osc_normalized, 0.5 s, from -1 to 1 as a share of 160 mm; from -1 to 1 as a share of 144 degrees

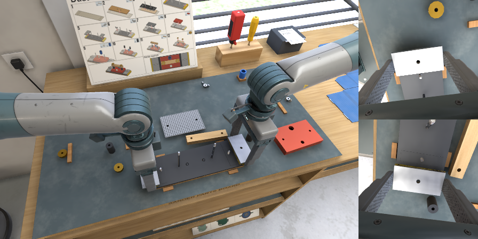R 435 -149 58, -1 0 -100, 100 1 -1, 94. L 436 141 58, 0 0 -100, 100 -1 0, 94. Base. Camera 161 124 632, 59 -16 -79, -26 -96 0

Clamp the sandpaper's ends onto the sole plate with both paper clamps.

[-0.002, 0.010, -0.030, 0.028, 0.001, 0.000, -0.28, -0.001, -0.009, -0.028, -0.031, 0.001, 0.000, -0.29, 0.000, 0.000, 0.000]
